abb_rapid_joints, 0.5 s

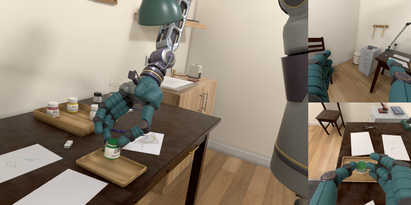R joints 119 55 43 125 107 14 -120, 343 -624 108, 71 0 -70, 1 -100 1, 33, tips 0 -25 233, 37 49 234, 0 36 232, -37 49 234. L joints 22 71 -6 114 -71 -78 80, 672 31 213, 64 -76 -7, -75 -65 11, 202, tips 0 120 232, 37 -117 234, 0 -117 234, -37 -117 234. Torso joints 228. Camera 984 -170 460, -85 -45 -27, -49 86 12
T_ROB_R: MoveAbsJ [119.3,54.7,43.2,124.6,107.0,13.9,-120.2], vmax, fine, tool0;
T_ROB_R: g_MoveTo 32.7;
T_ROB_R: Set_thumb [0.0,-24.9,233.3];
T_ROB_R: Set_index [36.8,49.2,234.5];
T_ROB_R: Set_middle [0.0,36.1,232.1];
T_ROB_R: Set_ring [-36.8,49.2,234.5];
T_ROB_L: MoveAbsJ [22.0,70.6,-6.5,114.3,-70.8,-78.2,80.2], vmax, fine, tool0;
T_ROB_L: g_MoveTo 201.7;
T_ROB_L: Set_thumb [0.0,119.6,231.8];
T_ROB_L: Set_index [36.8,-116.9,234.5];
T_ROB_L: Set_middle [0.0,-116.9,234.5];
T_ROB_L: Set_ring [-36.8,-116.9,234.5];
Set_torso [227.6];

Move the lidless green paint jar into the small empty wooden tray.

T_ROB_R: MoveAbsJ [115.7,54.3,38.7,124.0,107.9,17.4,-120.2], vmax, fine, tool0;
T_ROB_R: g_MoveTo 17.7;
T_ROB_R: Set_thumb [0.0,-12.2,229.1];
T_ROB_R: Set_index [36.9,49.6,234.5];
T_ROB_R: Set_middle [0.0,16.7,226.1];
T_ROB_R: Set_ring [-36.9,49.6,234.5];
T_ROB_L: MoveAbsJ [22.0,70.4,-6.5,114.4,-70.8,-78.2,80.2], vmax, fine, tool0;
Set_torso [226.8];
